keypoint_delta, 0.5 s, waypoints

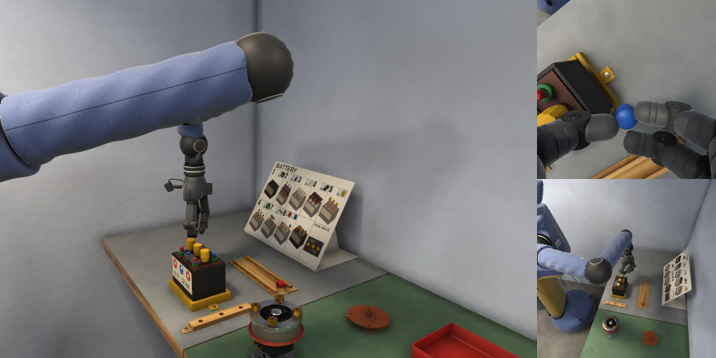R -206 425 1106, 0 100 0, 7 0 100, 8, tips 0 -18 158, 15 16 161, -15 8 159. Base. Camera 558, 0 23 97, 100 -1 0

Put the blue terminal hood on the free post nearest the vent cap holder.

R567484387497499505499499489t500502499i500495498m500501500 B500500500
